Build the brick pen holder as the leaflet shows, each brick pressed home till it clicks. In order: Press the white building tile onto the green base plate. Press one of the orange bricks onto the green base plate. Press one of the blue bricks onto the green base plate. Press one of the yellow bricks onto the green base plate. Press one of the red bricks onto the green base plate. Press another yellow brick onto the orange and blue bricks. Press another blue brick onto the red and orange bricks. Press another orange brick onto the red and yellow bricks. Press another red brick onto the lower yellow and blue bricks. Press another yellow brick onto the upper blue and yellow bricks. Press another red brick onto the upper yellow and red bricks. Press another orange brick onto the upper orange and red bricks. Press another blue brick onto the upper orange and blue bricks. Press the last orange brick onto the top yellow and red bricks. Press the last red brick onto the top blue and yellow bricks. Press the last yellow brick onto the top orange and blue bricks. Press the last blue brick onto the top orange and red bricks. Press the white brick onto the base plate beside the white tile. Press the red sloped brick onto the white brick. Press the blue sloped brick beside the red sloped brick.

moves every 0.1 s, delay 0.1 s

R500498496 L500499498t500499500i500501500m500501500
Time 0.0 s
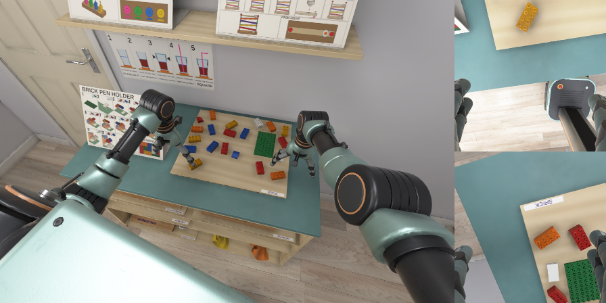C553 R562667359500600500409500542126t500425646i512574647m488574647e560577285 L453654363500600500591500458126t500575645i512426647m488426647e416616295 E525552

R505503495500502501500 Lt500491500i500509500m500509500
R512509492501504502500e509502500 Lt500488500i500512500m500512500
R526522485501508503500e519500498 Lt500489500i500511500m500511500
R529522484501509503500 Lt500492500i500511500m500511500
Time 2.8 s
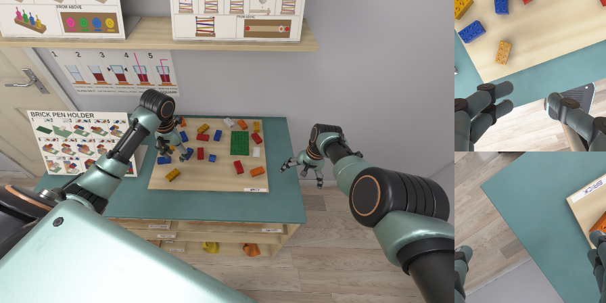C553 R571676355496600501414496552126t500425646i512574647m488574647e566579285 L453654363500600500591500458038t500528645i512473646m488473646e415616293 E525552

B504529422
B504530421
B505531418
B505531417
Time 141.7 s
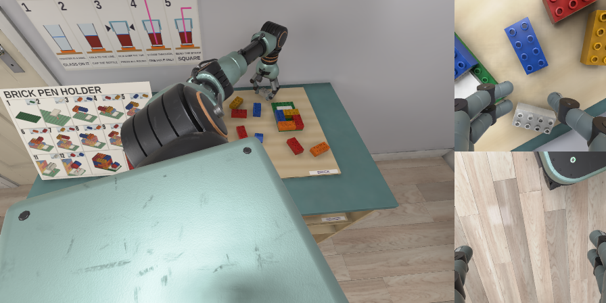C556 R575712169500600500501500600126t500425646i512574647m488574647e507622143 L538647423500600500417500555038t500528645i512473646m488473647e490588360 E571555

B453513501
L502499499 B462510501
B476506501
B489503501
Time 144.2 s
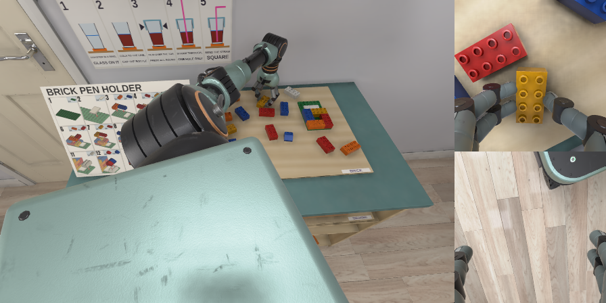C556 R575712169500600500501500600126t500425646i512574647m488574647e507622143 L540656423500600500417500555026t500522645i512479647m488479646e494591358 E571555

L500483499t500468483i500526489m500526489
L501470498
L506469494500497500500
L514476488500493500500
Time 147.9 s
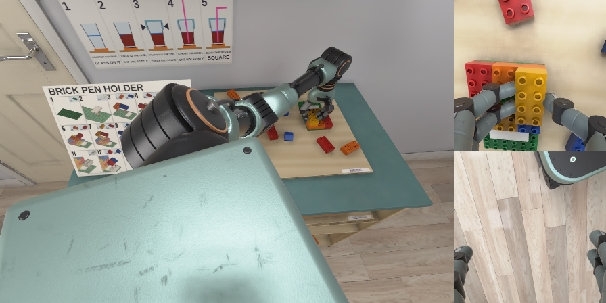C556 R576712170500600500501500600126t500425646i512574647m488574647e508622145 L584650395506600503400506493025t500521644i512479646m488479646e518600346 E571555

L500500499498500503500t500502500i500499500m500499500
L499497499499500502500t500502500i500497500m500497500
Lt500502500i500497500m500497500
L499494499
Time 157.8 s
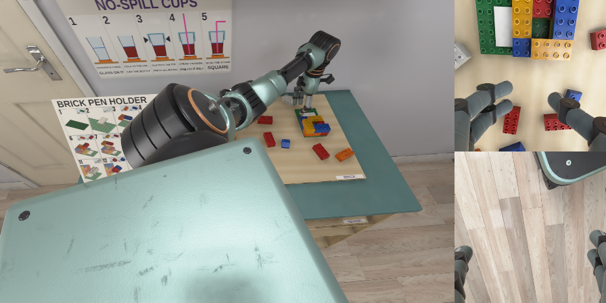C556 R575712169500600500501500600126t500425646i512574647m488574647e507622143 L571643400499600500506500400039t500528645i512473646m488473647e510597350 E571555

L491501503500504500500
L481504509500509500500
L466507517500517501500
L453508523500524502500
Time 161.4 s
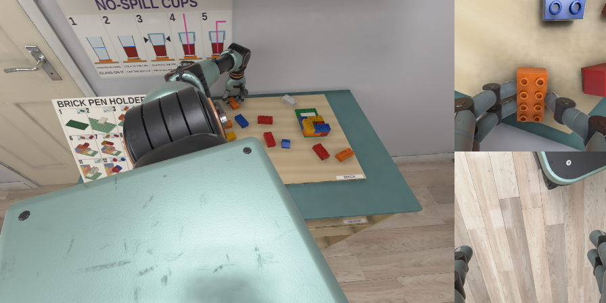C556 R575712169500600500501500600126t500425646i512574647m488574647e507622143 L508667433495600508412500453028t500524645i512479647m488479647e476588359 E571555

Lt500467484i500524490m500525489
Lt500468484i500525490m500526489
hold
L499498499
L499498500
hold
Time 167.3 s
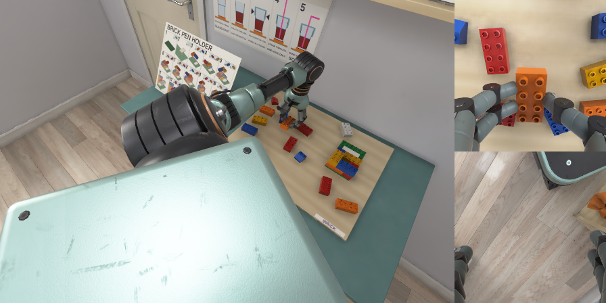C556 R575712169500600500501500600126t500425646i512574647m488574647e507622143 L561654392500600500425500566025t500521645i512479646m488480646e495604349 E571555

L516494487501500499500
L530492478
L540491469502500499500
L546490465502500499500
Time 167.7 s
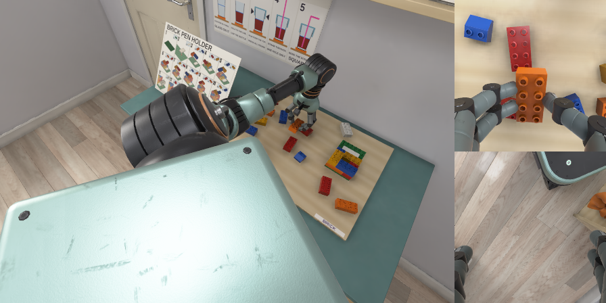C556 R575712169500600500501500600126t500425646i512574647m488574647e507622143 L571652385501600501425500566025t500521645i512479646m488480646e501606346 E571555

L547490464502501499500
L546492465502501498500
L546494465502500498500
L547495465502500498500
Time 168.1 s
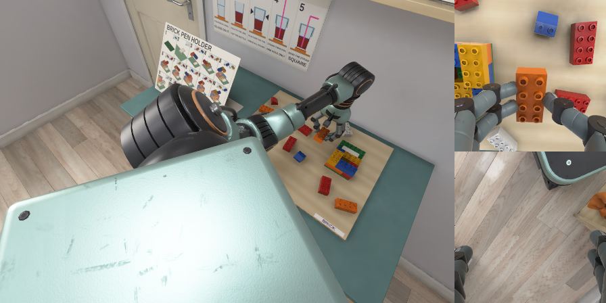C556 R575712169500600500501500600126t500425646i512574647m488574647e507622143 L591649370503600504425500566025t500521645i512479646m488480646e518609334 E571555

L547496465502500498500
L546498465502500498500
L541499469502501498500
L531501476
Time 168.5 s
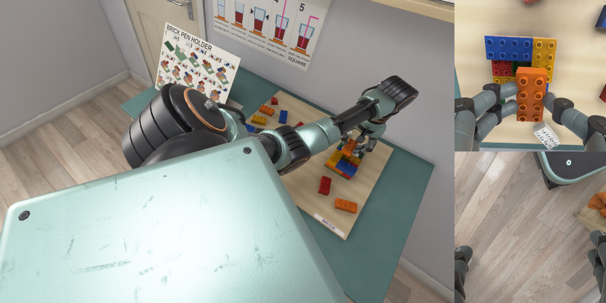C556 R575712169500600500501500600126t500425646i512574647m488574647e507622143 L611648356505600506425499566025t500521645i512479646m488480646e535605322 E571555

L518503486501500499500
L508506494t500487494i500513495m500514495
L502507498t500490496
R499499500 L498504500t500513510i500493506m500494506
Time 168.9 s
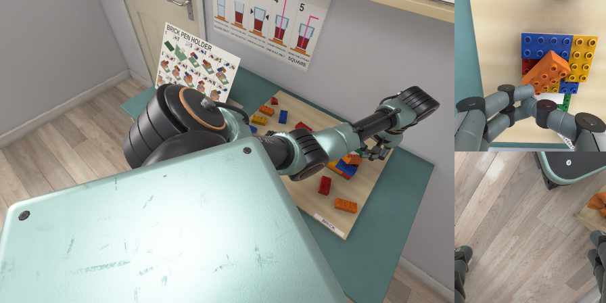C556 R575712169500600500501500600126t500425646i512574647m488574647e507622143 L618650351506600507426499567000t500499636i512496641m488497641e542601316 E571555

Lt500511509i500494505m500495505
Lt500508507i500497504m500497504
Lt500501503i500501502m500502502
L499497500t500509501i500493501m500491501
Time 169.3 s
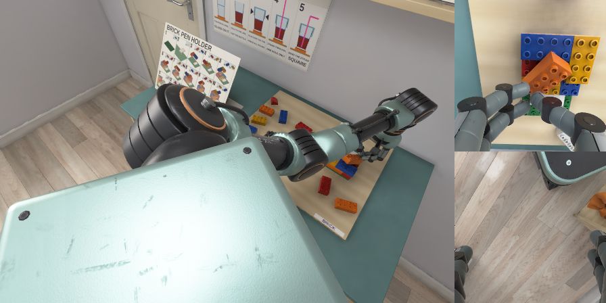C556 R575712169500600500501500600126t500425646i512574647m488574647e507622143 L618651351506600507426499567000t500509645i512491646m488493646e542602316 E571555

L499489500t500517500i500484500m500482500
L499482500t500519500i500481500m500480500
L499481499
L497485501i500493500
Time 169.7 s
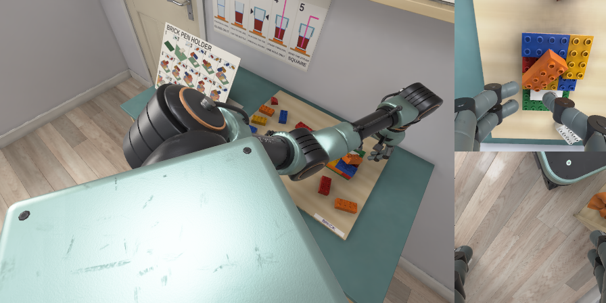C556 R575712169500600500501500600126t500425646i512574647m488574647e507622143 L618646351506600507426500567031t500525645i512477647m488477647e542601316 E571555

L492489506499500501500
L483492514
L471494525497500502500
L461496533496500503500
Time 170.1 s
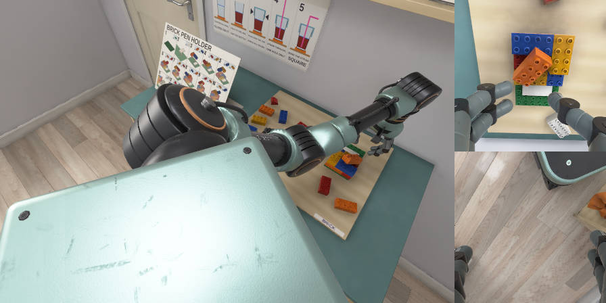C556 R575712169500600500501500600126t500425646i512574647m488574647e506622143 L613642355505600506426499567038t500528645i512473647m488473647e540601319 E571555

L458497535496500503500
L461499531497500503500
L474499522498500502500
L484499513498500501500
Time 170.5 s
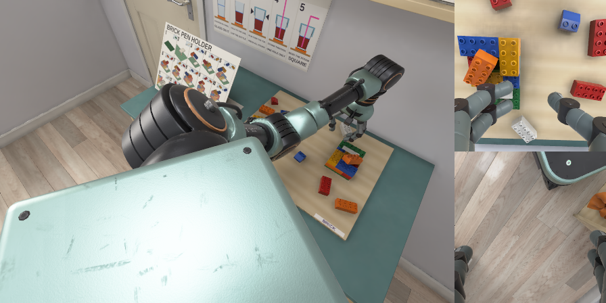C556 R575712169500600500501500600126t500425646i512574647m488574647e507622143 L597642368501600501426500567038t500528645i512473647m488473647e530604330 E571555

L493499505
hold
hold
hold
B500499493
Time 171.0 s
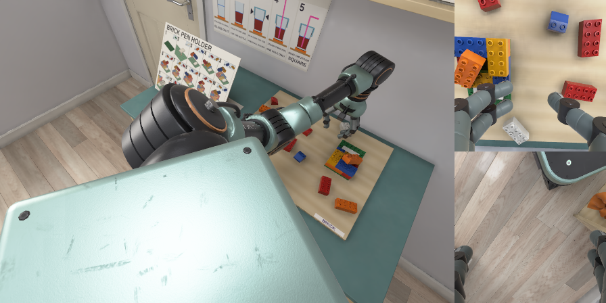C556 R575712169500600500501500600126t500425646i512574647m488574647e507622143 L595642370500600500426500567038t500528645i512473647m488473647e527603334 E571555

B502495478
B503491460
B504488447
B504487441
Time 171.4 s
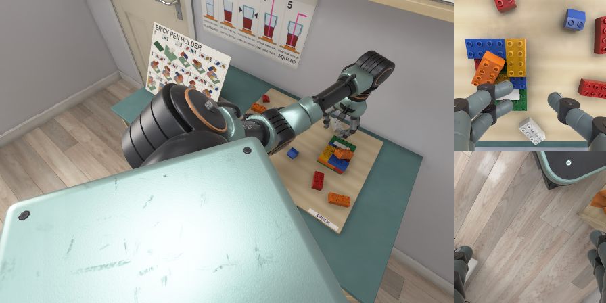C556 R576711169500600499501501600126t500425646i512574647m488574647e508622142 L595642370500600499426501567038t500528645i512473647m488473647e528603332 E571555

B504487440
B503488448
B502491460
B501496480
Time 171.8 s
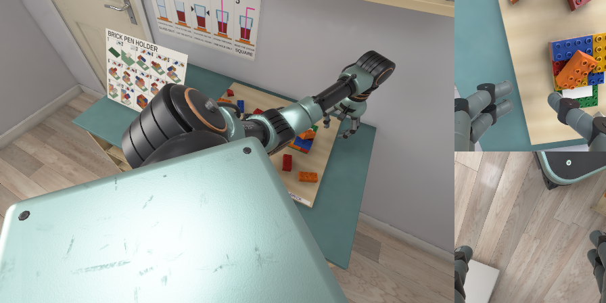C556 R575712169500600500501500600126t500425646i512574647m488574647e506622143 L595642370500600500426500567039t500528645i512473647m488473647e527603334 E571555

hold
hold
hold
hold
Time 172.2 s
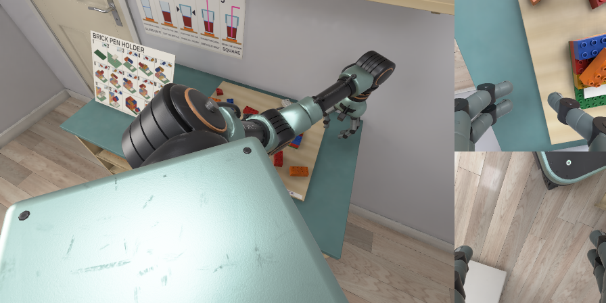C556 R575712169500600500501500600126t500425646i512574647m488574647e507622143 L595642370500600500426500567039t500528645i512473647m488473647e527603333 E571555

hold
hold
hold
hold
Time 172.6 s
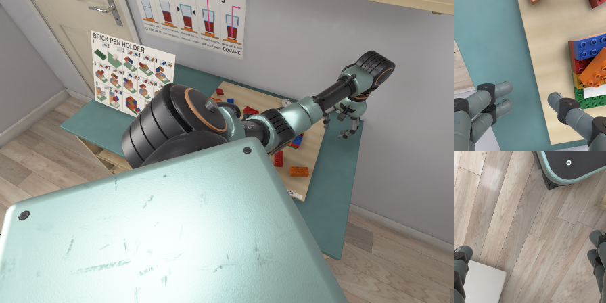C556 R575712169500600500501500600126t500425646i512574647m488574647e507622143 L595642370500600500426500567039t500528645i512473647m488473647e527603334 E571555

L493502505498502500500
L485504512494505500500
L472507523490510499500
L462508532486514499500
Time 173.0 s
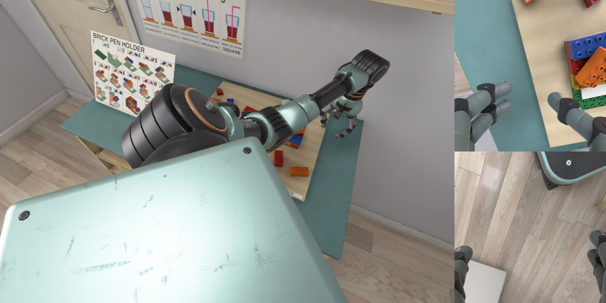C556 R575712169500600500501500600126t500425646i512574647m488574647e507622143 L592643373500600496428503569039t500528645i512473647m488473647e525603336 E571555

L459509536484515501500
L463507533485514502500
L473506523489511501500
L482505514494507501500
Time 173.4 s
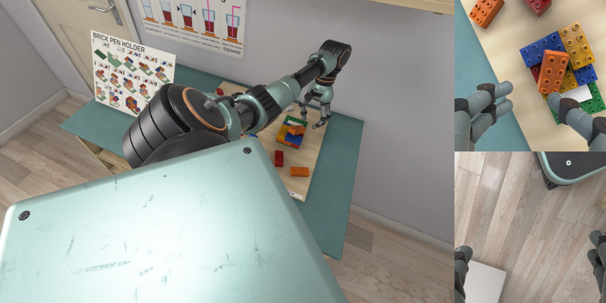C556 R575712169500600500501500600126t500425646i512574647m488574647e507622143 L576647386496597475443519580039t500528645i512473647m488473647e520594347 E571555

L491503505498503501500
hold
hold
hold
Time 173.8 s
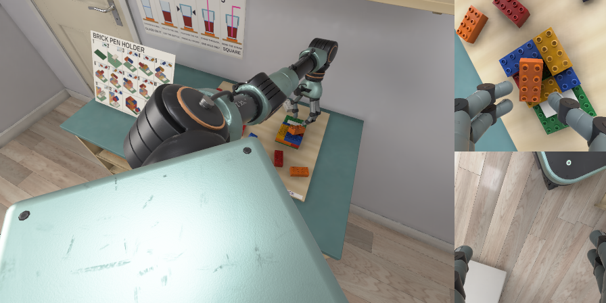C556 R575712169500600500501500600126t500425646i512574647m488574647e507622143 L571649390493595469449524582039t500528645i512473647m488473647e521590350 E571555

L499505496500500500500
L498511494
L497515492
L496516492t500496500i500505500m500505500
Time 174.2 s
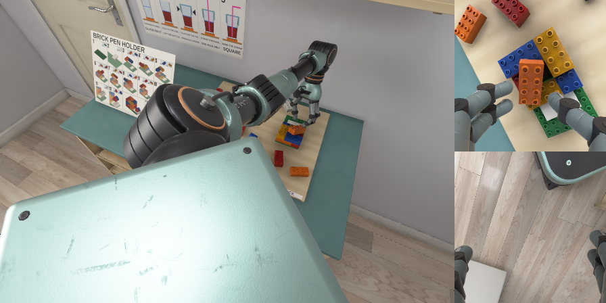C556 R575712169500600500501500600126t500425646i512574647m488574647e507622143 L571651389493595469448523582039t500528645i512473647m488473647e521591349 E571555

L496514493t500495500m500506500
L498509495t500495500i500505500m500506500
L499504497t500495500i500505500m500506500
Lt500500501i500505500m500501500
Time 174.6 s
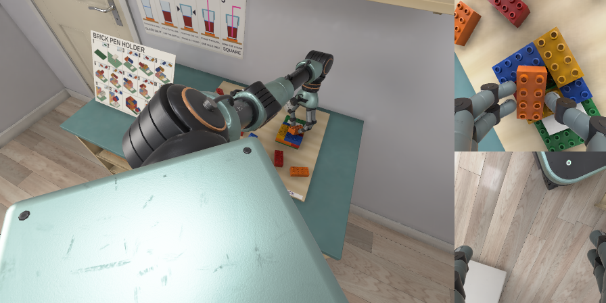C556 R575712169500600500501500600126t500425646i512574647m488574647e507622143 L570657387493595469448523582030t500524645i512477647m488477647e519595348 E571555

Lt500494498i500504499m500505498
Lt500481492i500513495m500515494
Lt500469485i500522491m500524490
Lt500467483i500525489m500526489
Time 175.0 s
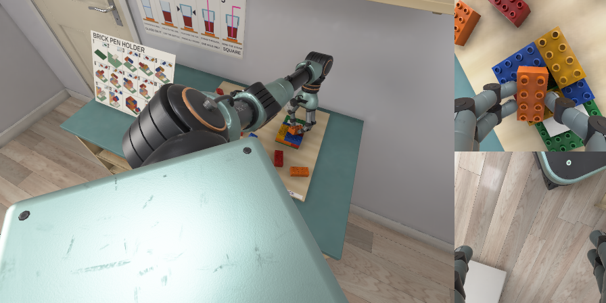C556 R575712169500600500501500600126t500425646i512574647m488574647e507622143 L570658386493595469448523582027t500523645i512479647m488479647e519595348 E571555

L499497499i500525489m500527489
L500492501
L500486503
L500480502
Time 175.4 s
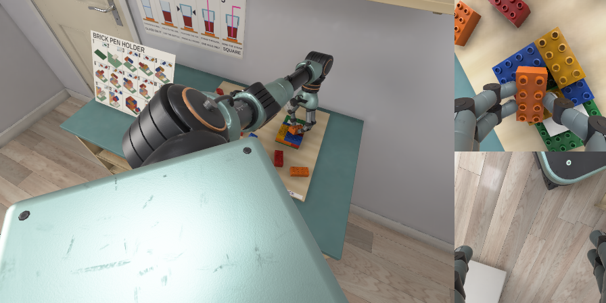C556 R575712169500600500501500600126t500425646i512574647m488574647e507622143 L570657387493595469448523582025t500522644i512479646m488480646e519594348 E571555

L500478500500499500500
L500485499503495499500
L501495499506490498500
L502500497511482497500
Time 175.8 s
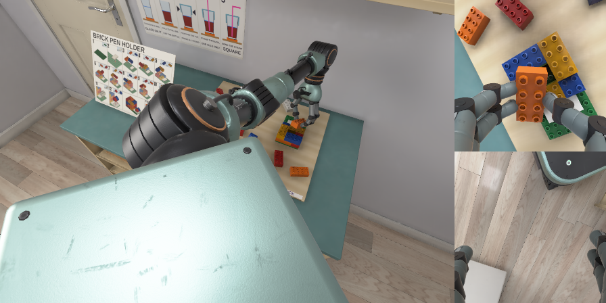C556 R575712169500600500501500600126t500425646i512574647m488574647e507622143 L571649388495595471446522581025t500522644i512479646m488480646e517594349 E571555

L504501496516475496500
L505501495518472497500
L506501495518473498500
L505503496514478499500
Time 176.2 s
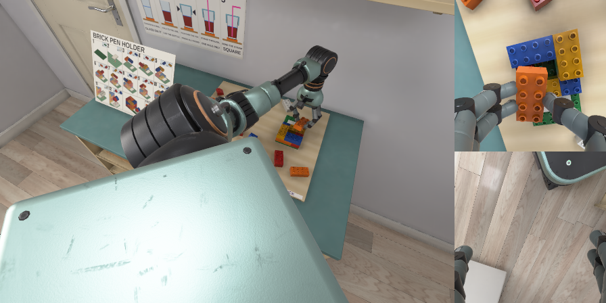C556 R575712169500600500501500600126t500425646i512574647m488574647e507622143 L573650387505600492423509563025t500522644i512479646m488480646e505603347 E571555

L503505497509486500500
L501506499504493501500
L500506499
L499503499
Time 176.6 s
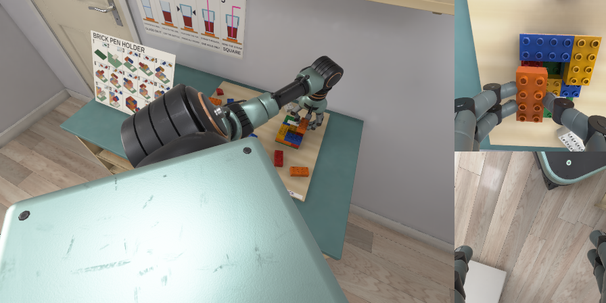C556 R575712169500600500501500600126t500425646i512574647m488574647e507622143 L574652386505600508411501545025t500521644i512479646m488480646e503608343 E571555

hold
hold
hold
L499502500500500499500
L499505500500500498500
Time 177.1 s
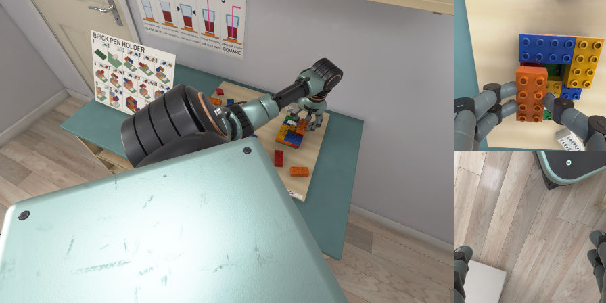C556 R575712169500600500501500600126t500425646i512574647m488574647e507622143 L574653386505600508410501544025t500521644i512479646m488480646e503608343 E571555

L499509499
L499511498
L499510497
L498506498
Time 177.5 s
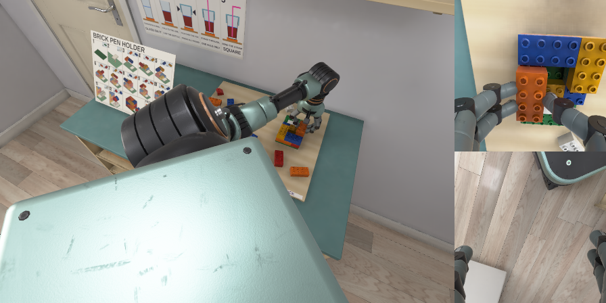C556 R575712169500600500501500600126t500425646i512574647m488574647e507622143 L574657386507599508410503544025t500521644i512479646m488480646e502609342 E571555

L499503499
L499503499500500499500
L499506499
L499510500501500499500
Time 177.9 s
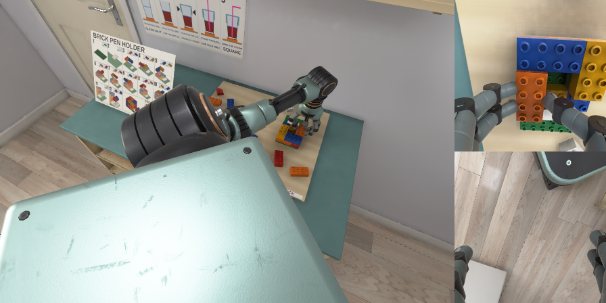C556 R575712169500600500501500600126t500425646i512574647m488574647e507622143 L574660386507599508410503544025t500521644i512479646m488480646e502610341 E571555

L499514499501500499500
L499517499501500498500t500470485i500526489
L499518500500500498500
L499515500499500498500
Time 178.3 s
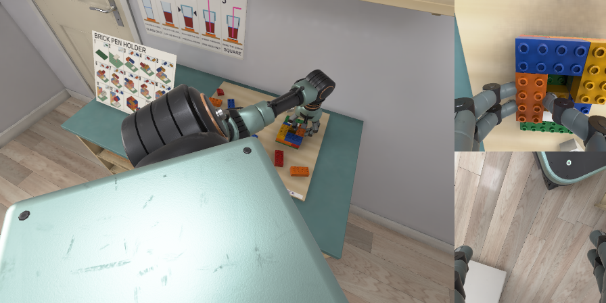C556 R576712170500600500501500600126t500425646i512574647m488574647e508622145 L575661387510599510411504545025t500521644i512480646m488480646e501611342 E571555

hold
L499515500
hold
Lt500469485i500525490m500526489
L499514500t500476490i500519494m500520493
L499509500498500502500t500491497i500507498m500507498
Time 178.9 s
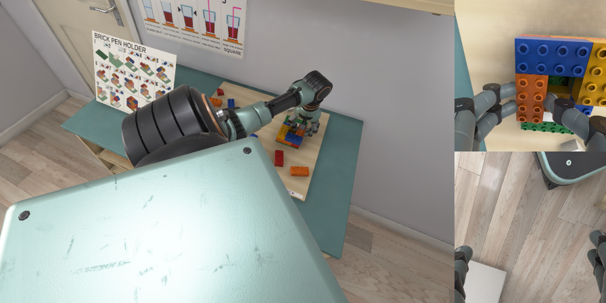C556 R576712170500600500501500600126t500425646i512574647m488574647e508622145 L575661387512599511411506545025t500522644i512480645m488480646e500611343 E571555

L499503500497500504500t500501500i500499500m500499500
L500500500497500504500t500502500i500498500m500498500
L500497500499500503500t500503500i500498500m500497500
L499495499i500498500
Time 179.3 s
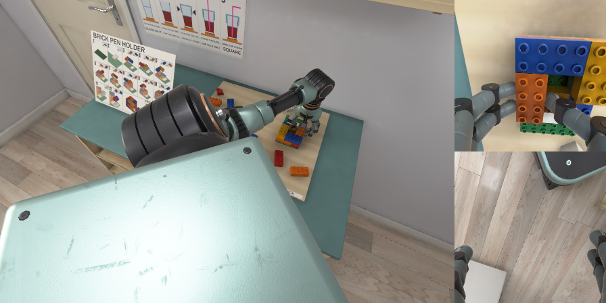C556 R575712169500600500501500600126t500425646i512574647m488574647e507622143 L574661386509599508411504545029t500524644i512478646m488478646e501610341 E571555

L498494499t500502500
L498488499t500501500
L498481498t500501501i500498500m500497500
L495482493499498501500i500498500
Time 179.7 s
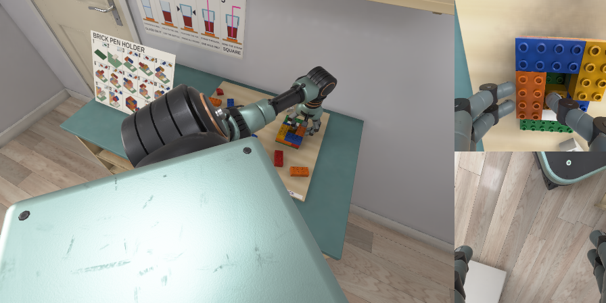C556 R575712169500600500501500600126t500425646i512574647m488574647e507622143 L574659386507599508411503545033t500526644i512476646m488476647e501609342 E571555

L489487486498496501500t500501501i500498500
L479493475498492502500t500501501i500498501
L471497465498490502500
L468501460497488502500t500501500
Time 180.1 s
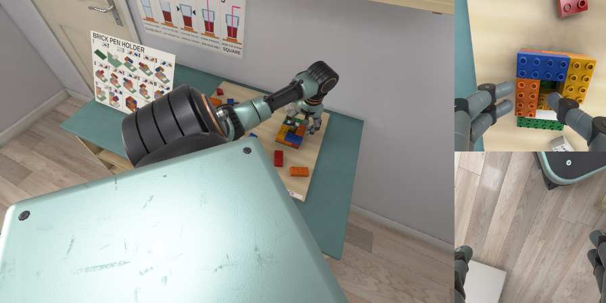C556 R575712169500600500501500600126t500425646i512574647m488574647e507622143 L569653380505600506408502539037t500527645i512474646m488473647e495610343 E571555

L467504459496488502500
L468507461496488502500
L470509463496489502500
L478509473497492502500
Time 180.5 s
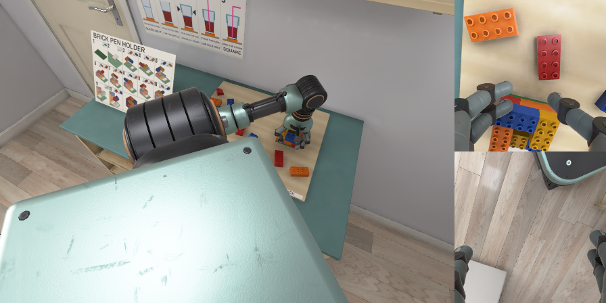C556 R575712169500600500501500600126t500425646i512574647m488574647e507622143 L556655363502600503403501522038t500528645i512473647m488473647e479610343 E571555

L486508482498495501500
L494504492
L497501498499499500500
hold
